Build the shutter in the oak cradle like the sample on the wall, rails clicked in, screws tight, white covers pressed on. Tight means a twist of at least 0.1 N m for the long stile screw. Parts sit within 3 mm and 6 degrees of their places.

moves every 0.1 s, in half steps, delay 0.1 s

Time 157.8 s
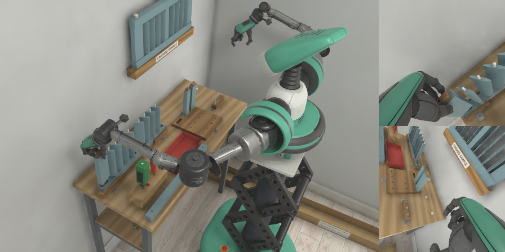C543 R576746676499600500404499471040t516509616i515585618m506543574r491540566l479539559e665715638 L423771490510600498581491442014t521469627i523437624m501442621r490460567l478461560e512721438

L502502501
L500502500500502500500
hold
hold
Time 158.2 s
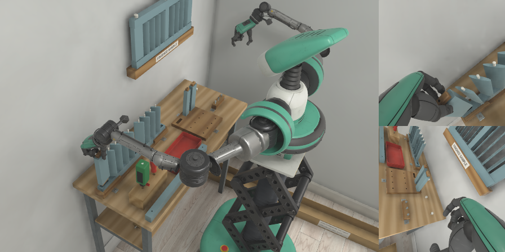C543 R576746676499600500404499471040t516509616i515585618m506543574r491540566l479539559e665715638 L423772491509600498581491441014t521469627i523437624m501442621r490460567l478461560e512721438

hold
L502502500500510500500
L502508500500520500500
L500510498500518500500
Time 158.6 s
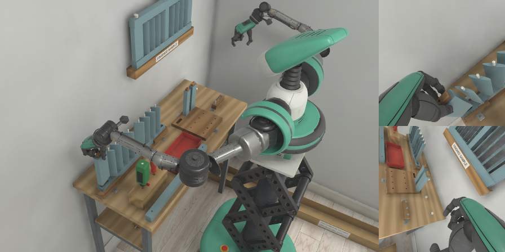C543 R576746676499600500404499471040t516509616i515585618m506543574r491540566l479539559e665715638 L423772490509600497579491439014t521469627i523437624m501442621r490460567l478461560e512722438

L498510499
L500512500
L500516500
L500516502
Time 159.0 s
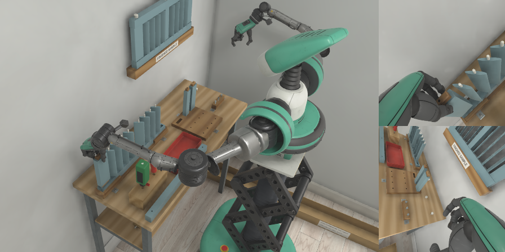C543 R576746676499600500404499471040t516509616i515585618m506543574r491540566l479539559e665715638 L423774490509600497574491433014t521469627i523437624m501442621r490460567l478461560e511723439

L499512502498500500500
L500506502
hold
hold
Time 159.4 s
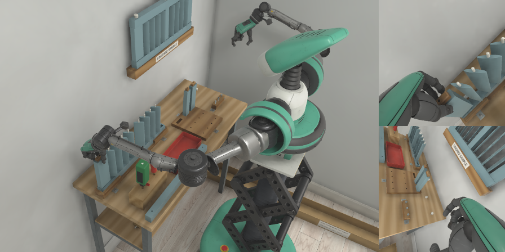C543 R576746676499600500404499471040t516509616i515585618m506543574r491540566l479539559e665715638 L423777491509600496574491433014t521469627i523437624m501442621r490460567l478461560e511723439

hold
L500510498
L500516498500502500500
L500522498
L500528498
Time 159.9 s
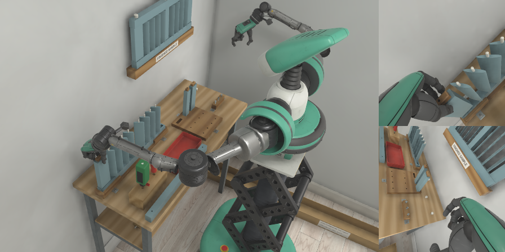C543 R577746676499600500404499471040t516509616i515585618m506543574r491540566l479539559e665715638 L423777491508600496573492433014t521469627i523437624m501442621r490460567l478461560e511723439

L500530498
L500532498500500498500
hold
hold
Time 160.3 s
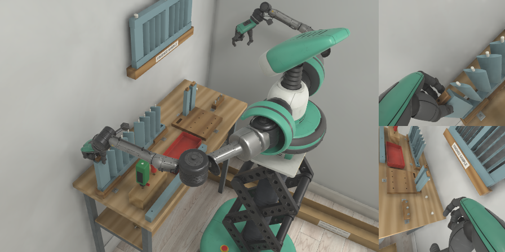C543 R577746676499600500404499471040t516509616i515585618m506543574r491540566l479539559e665715638 L423777491508600497574493433014t521469627i522438624m501442621r490460567l478461560e511724440

L500522498
L501514498
L500506498
L500498498
L500496500
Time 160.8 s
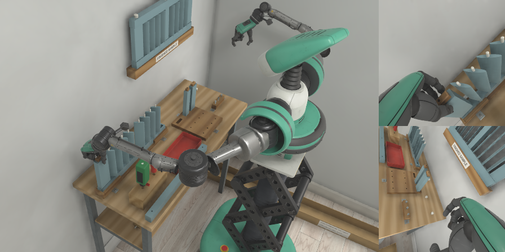C543 R577746676499600500404499471040t516509616i515585618m506543574r491540566l479539559e665715638 L423777491509600497573491433014t521469627i523438624m501442621r490460567l478461560e511724439

L502494500
hold
L500494500
hold
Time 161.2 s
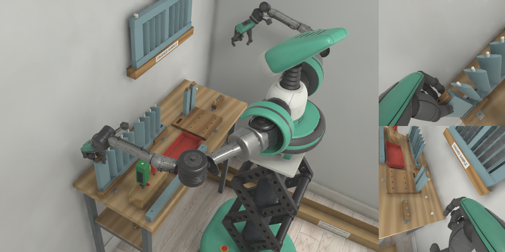C543 R576746676499600500404499471040t516509616i515585618m506543574r491540566l479539559e665715638 L423777491509600496573491433014t521469627i523437624m501442621r490460567l478461560e511724439

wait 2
Lt497481494i500501499m500498499
Lt493516498i500491499m500491498
Lt494517497i499491498m500491498
Lt496520497i499491498m500491497
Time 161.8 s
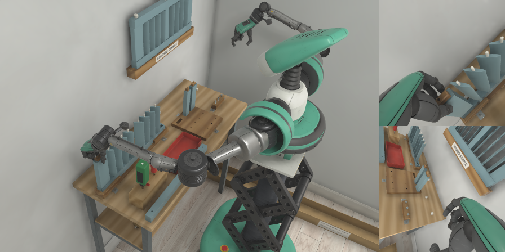C543 R576746676499600500404499471040t516509616i515585618m506543574r491540566l479539559e665715638 L423777490509600496573491433019t519469626i523433624m501437621r490460567l478461560e511724439

Lt497511499i500495501m500490502
Lt497499500i500500502m501495504
Lt498492501i499504502m502501504
Lt499491500m502502503
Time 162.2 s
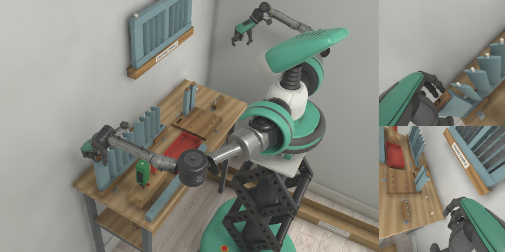C543 R576746676499600500404499471040t516509616i515585618m506543574r491540566l479539559e665715638 L423776491509600496573491433047t513487624i522425624m501426621r490460567l478461560e511723439

Lm502502502
Lt499497500
hold
hold
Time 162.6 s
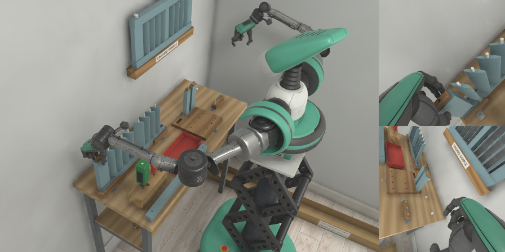C543 R576746676499600500404499471040t516509616i515585618m506543574r491540566l479539559e665715638 L423776491509600496573491433035t512478624i521429625m504429625r490460567l478461560e511723439

Lm500500501
hold
hold
hold
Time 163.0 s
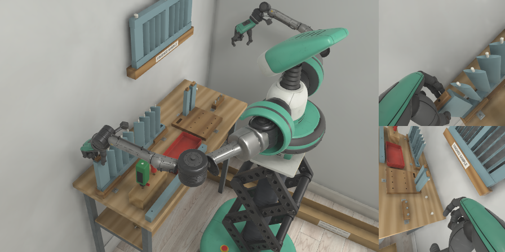C543 R576746676499600500404499471040t516509616i515585618m506543574r491540566l479539559e665715638 L423776491509600496573491433034t512478624i521429625m504429625r490460567l478461560e511723439

hold
hold
hold
hold
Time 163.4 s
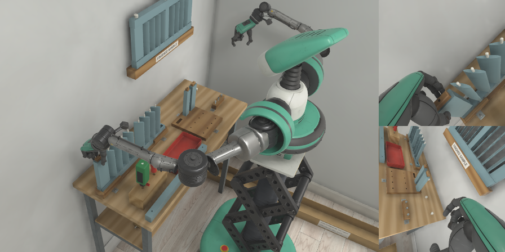C543 R576746676499600500404499471040t516509616i515585618m506543574r491540566l479539559e665715638 L423776491509600496573491433034t512478624i521429625m504429626r490460567l478461560e511723439

hold
hold
hold
hold
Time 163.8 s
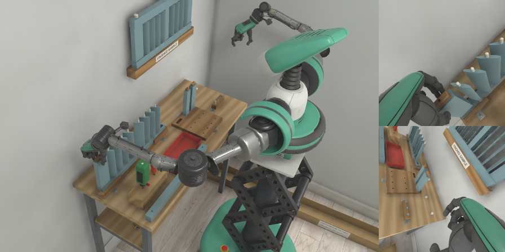C543 R576746676499600500404499471040t516509616i515585618m506543574r491540566l479539559e665715638 L423776491509600496573491433034t512478624i521429625m504429626r490460567l478461560e511723439

hold
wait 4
L502478500
L502456500
L502444500
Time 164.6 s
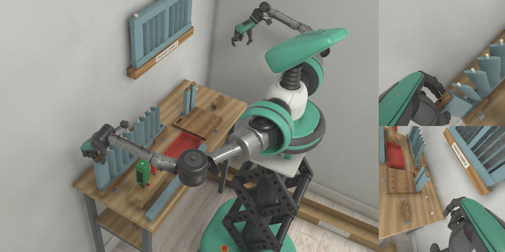C543 R576746676499600500404499471040t516509616i515585618m506543574r491540566l479539559e665715638 L423774491509600496573491433034t512478624i521429625m504429626r490460567l478461560e511723439

L505448505
L519462526500498500500
L532476550500496502500
L550486573500496502500
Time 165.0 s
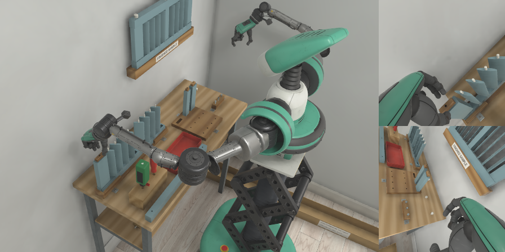C543 R576746676499600500404499471040t516509616i515585618m506543574r491540566l479539559e665715638 L425765494508600497574492433034t512478624i521429625m504429626r490460567l478461560e511721439

L559488587500496502500e503490495
L564490596
L564488596500496502500
L566494596
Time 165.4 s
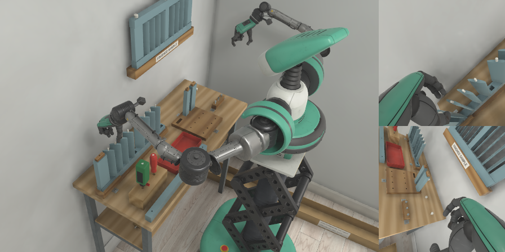C543 R576746676499600500404499471040t516509616i515585618m506543574r491540566l479539559e665715638 L438762512507600497576493435034t512478624i521429625m504429626r490460567l478461560e512719438

L563494594502496500500
L563498594502496500500
L563500594500496502500e478496538
L566502596500496502500e476494545
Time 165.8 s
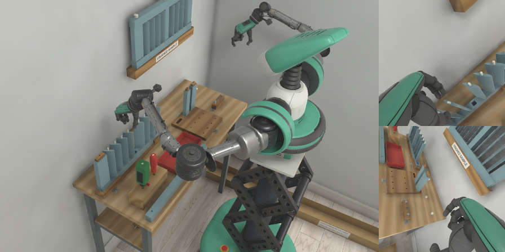C543 R576746676499600500404499471040t516509616i515585618m506543574r491540566l479539559e665715638 L451761532506600498578494438034t512478624i521429625m504429626r490460567l478461560e509720442

L566500596502494501500
L563504594502494501500
L563504594500494502500
L563506594500496502500
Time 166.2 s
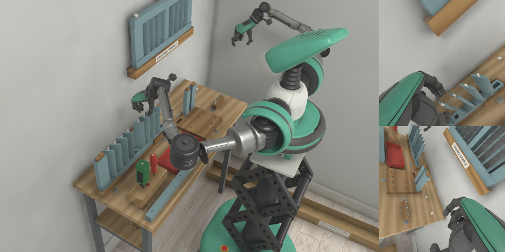C543 R576746676499600500404499471040t516509616i515585618m506543574r491540566l479539559e665715638 L464762551504600499580496441034t512478624i521429625m504429626r490460567l478461560e504720453

L564504596500496502500e480496581
L564504596500494502500e483494586
L564504596e488496591
L565510594500496502500e495504592
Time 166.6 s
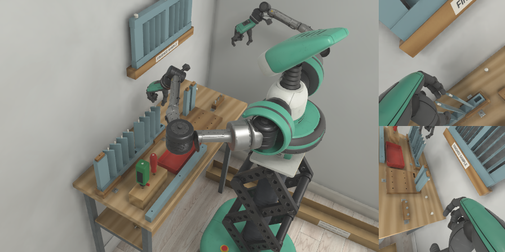C543 R576746676499600500404499471040t516509616i515585618m506543574r491540566l479539559e665715638 L478763571503600498583497444034t512478624i521429625m504429626r490460567l478461560e499719470

L563508594502496501500e502502594
L563514594502496501500e508504597
L563516594500496502500e515504599
L563516594500496502500e524506601
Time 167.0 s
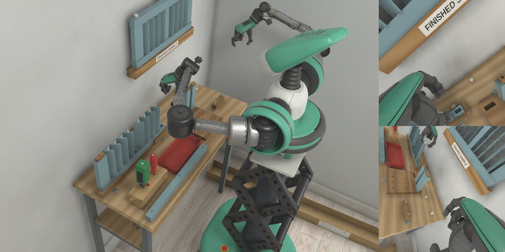C543 R576746676499600500404499471040t516509616i515585618m506543574r491540566l479539559e665715638 L491766591502600499584498446034t512478624i521429625m504429626r490460567l478461560e500720490

Re498506500 L563518592500496500500e532506599
L560520591500496502500e539508596
L557522583500496502500e541508587
L543518560502496501500e533506560
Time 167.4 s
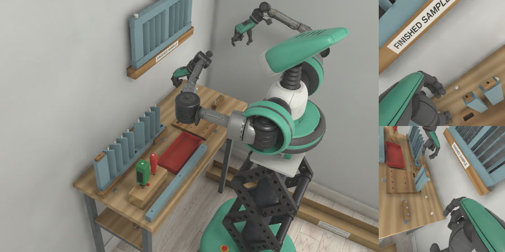C543 R576746676499600500404499471040t516509616i515585618m506543574r491540566l479539559e665715638 L504770610501600499586499449034t512478624i521429625m504429626r490460567l478461560e506721511

L525514535
L509510514
L503510503
L500506498
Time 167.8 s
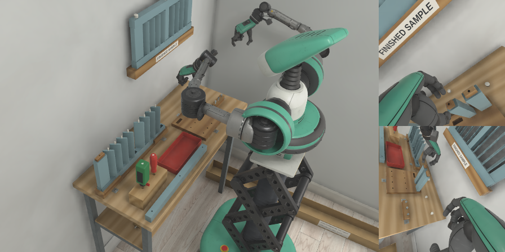C543 R576746676499600500404499471040t516509616i515585618m506543574r491540566l479539559e665716638 L509773617500600499587499450034t512478624i521429625m504429626r490460567l478461560e511722520

hold
hold
hold
L498516500500498500500
L499532502498496500500
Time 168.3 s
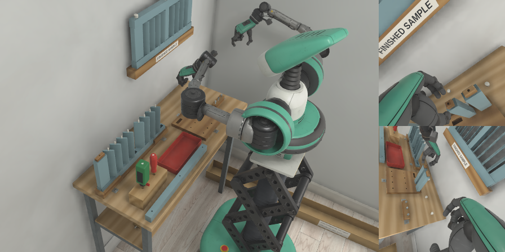C543 R576746676499600500404499471040t516509616i515585618m506543574r491540566l479539559e665716638 L509773617500600500587500450034t512478624i521429625m504429626r490460567l478461560e511723520

L499540502498496500500
L498538500
L500534500500498500500
L500530500
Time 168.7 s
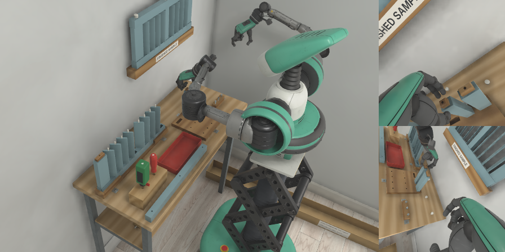C543 R576746676499600500404499471040t516509616i515585618m506543574r491540566l479539559e665716638 L508781617500600499588499452034t512478624i521429625m504429626r490460567l478461560e513726521

L500518500
hold
hold
hold
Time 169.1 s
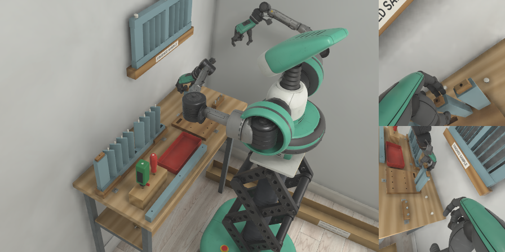C543 R576746676499600500404499471040t516509616i515585618m506543574r491540566l479539559e665716638 L508785617500600499588499452034t512478624i521429625m504429626r490460567l478461560e513728522

Lt502485500i501509501m500511501
Lt504473496i501515497m500517494
Li500517496m500518493
Lt505472492i499519493m501518491
Lt506464487i498518493m501517491
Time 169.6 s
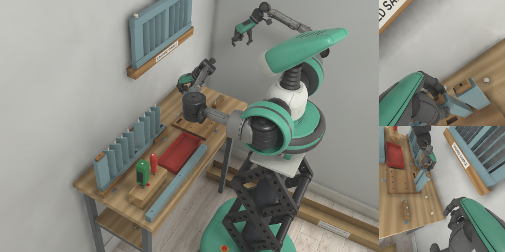C543 R576746676499600500404499471040t516509616i515585618m506543574r491540566l479539559e665716638 L508785617500600499588499452017t513469625i522437625m504437625r490460567l478461560e513728522

Lt506463486
hold
Li499518493m501517491
hold
hold
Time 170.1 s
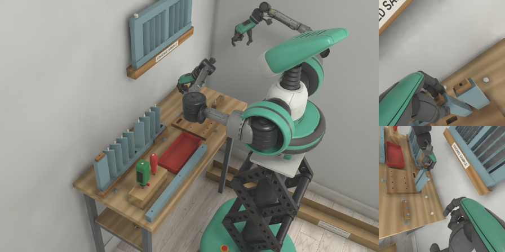C543 R576746676499600500404499471040t516509616i515585618m506543574r491540566l479539559e665716638 L508785617501600499588499452016t514468626i522437625m503438625r490460567l478461560e513728522

L500478500
L499458496
L494452485500502502500e486472483
L486460468500504500500
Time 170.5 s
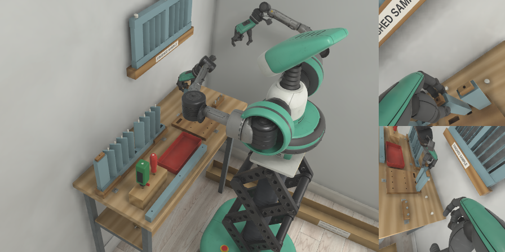C543 R576746677499600500404499471040t516509616i515585618m506543574r491540566l479539559e665716638 L508779617501600499588499452016t515469626i523437625m502439624r490460567l478461560e513727521

L473468438500504498500
L463470414501504498500
L456472401501504498500e456488399
L455474397499504496500e465488395
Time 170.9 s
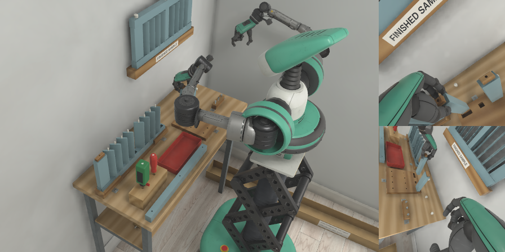C543 R576746677499600500404499471040t516509616i515585618m506543574r491540566l479539559e665716638 L502773603501600499586499450016t516469626i523437625m502439624r490460567l478461560e505723509

L457476397497504497500e473488393
L457476397499504496500e481488393
L455480397499504496500e489492394
L453478398499506496500e499492391
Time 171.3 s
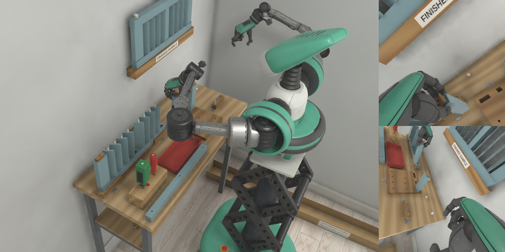C543 R576747676499600500404499471040t516509616i515585618m506543574r491540566l479539559e665716638 L493768582504600499585497447016t516469626i523437625m502439624r490460567l478461560e499721487

L455480397497506497500e507494391
L457482395497506497500e516494394
L457484395499506496500e524494394
L457484397499506496500
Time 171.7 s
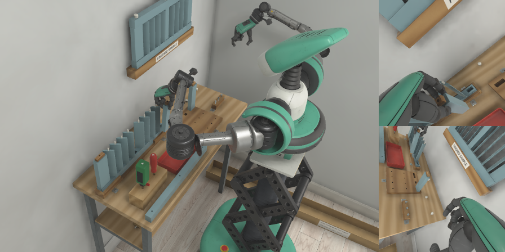C543 R576746676499600500404499471040t516509616i515585618m506543574r491540566l479539559e665716638 L484764561506600498582494444016t516469626i523437625m502439624r490460567l478461560e500720465

L451488405
L439494414497504497500
L423506434499504496500
L411516455500504498500
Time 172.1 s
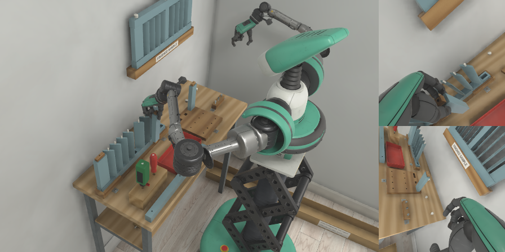C543 R576746676499600500404499471040t516509616i515585618m506543574r491540566l479539559e665715638 L472762542508600497580492441016t516469626i523437625m502439624r490460567l478461560e507719446

L404528477
L408532493500502500500
L434528501e488506526
L464520502e492500516
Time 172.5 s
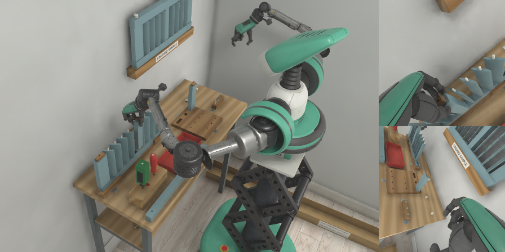C543 R576746676499600500404499471040t516509616i515585618m506543574r491540566l479539559e665715638 L453768537510600497579491439016t516469626i523437625m502439624r490460567l478461560e506721447

L484512502
L496510499
L500506502
hold
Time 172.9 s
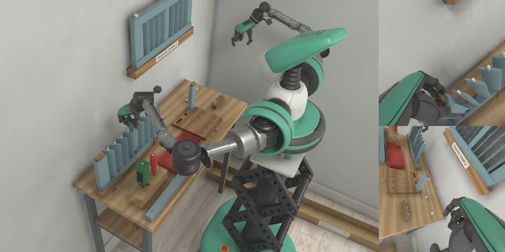C543 R576746676499600500404499471040t516509616i515585618m506543574r491540566l479539559e665716638 L450771537509600497579491439016t516469626i523437625m502439624r490460567l478461560e505722449

hold
hold
hold
L504504499500498500500
L508510498
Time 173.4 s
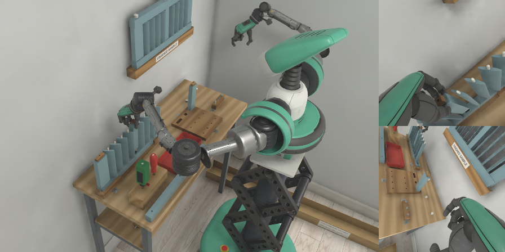C543 R576746676499600500404499471040t516509616i515585618m506543574r491540566l479539559e665716638 L450772538509600497579491440016t516469626i523437625m502439624r490460567l478461560e505722449

L506510499
L501506498
L498504499
L498506499
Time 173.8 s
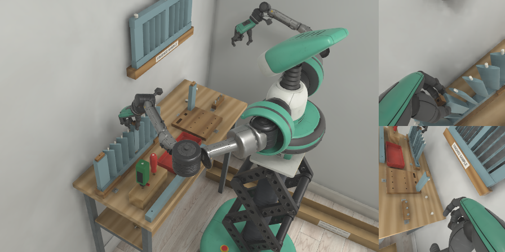C543 R576746676499600500404499471040t516509616i515585618m506543574r491540566l479539559e665716638 L451774537509600497580491440016t516469626i523437625m502439624r490460567l478461560e506722448

L498512500500498498500
L500516500
L498516500500500498500
L498514500
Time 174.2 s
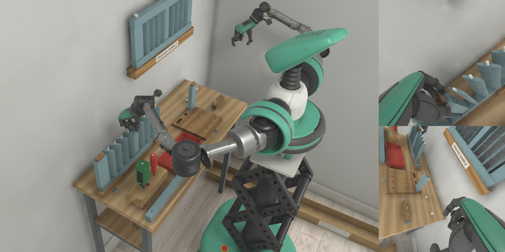C543 R576746676499600500404499471040t516509616i515585618m506543574r491540566l479539559e665716638 L451776537510599497580490441015t516469626i523437625m502439624r490460567l478461560e506723449

L499508502
hold
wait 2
L500506498
L498514499
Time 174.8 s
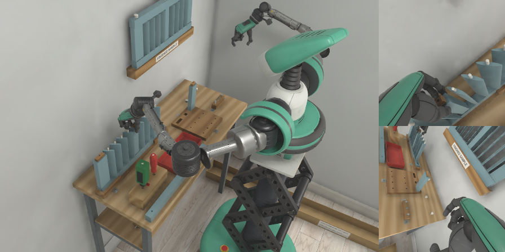C543 R576746676499600500404499471040t516509616i515585618m506543574r491540566l479539559e665716638 L451778538510599497580490441015t516469626i523438625m502439624r490460567l478461560e505724449

L498520499
L500526500500502498500
L502528500
L502530500500500498500
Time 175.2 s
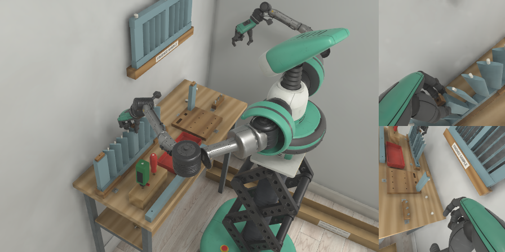C543 R577746676499600500404499471040t516509616i515585618m506543574r491540566l479539559e665716638 L450778538510599498579491440015t516469626i523438624m502440623r490460567l478461560e505724449

hold
hold
L501520498
L501510498
L502502500
